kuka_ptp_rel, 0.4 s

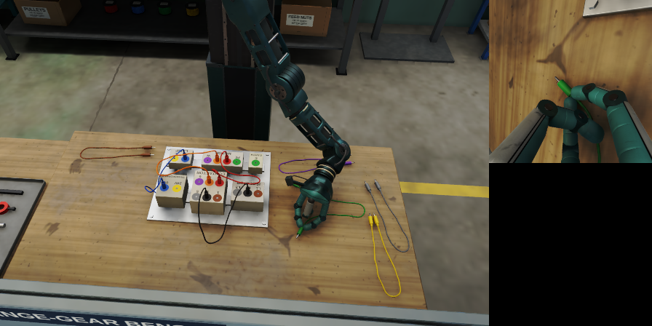R joints -67 25 29 -83 -84 -54, 412 256 855, 60 -25 -76, -70 30 -65, 17, tips 0 29 105, 9 5 150, -9 5 149. Torso joints 829. Base. Camera 1019 159 1866, -63 -8 -77, -13 99 0

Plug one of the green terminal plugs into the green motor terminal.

PTP_REL {A1 0.01, A2 -4.38, A3 12.05, A4 0.77, A5 -1.04, A6 -7.63}
GRIP(1.2)
SET_torso({t1 -14.2})
